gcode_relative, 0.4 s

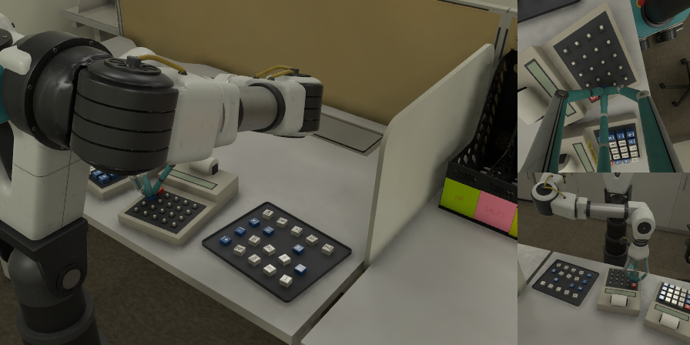R 384 183 55, 0 0 -100, -62 78 0, 0, tips 0 -7 199, 6 3 199, -5 4 199. Camera -344 -670 821, 67 50 -55, 61 -79 1

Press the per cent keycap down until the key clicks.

G91 G1 X2.1 Y-5.6 Z16.5 A0.1 B0.0 C0.3 S0.0
M100 (thumb) 0.0 -4.9 0.8
M100 (index) 4.4 2.7 1.0
M100 (middle) -4.1 2.4 1.0
